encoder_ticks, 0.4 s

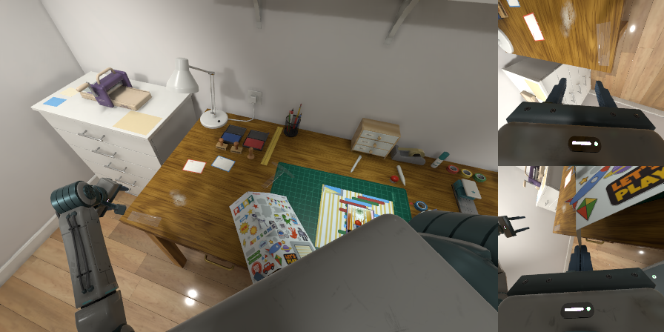R joints -53 -9 118 75 -23 -31, 250 -131 103, 83 32 -45, -20 -59 -78, 0. L joints 19 -1 95 9 -83 -140, 664 201 200, 50 -17 -85, -50 75 -44, 56. Torso joints 880. Head -26 50. Camera 121 -32 836, 57 -28 -77, -43 -90 0
1448,1942,3387,2897,1785,1693,0,2262,2040,3133,2151,1099,450,56,880,1756,2620

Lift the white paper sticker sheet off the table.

1467,1958,3522,2553,1773,2116,0,2291,2034,3126,2260,1055,650,56,880,1755,2621
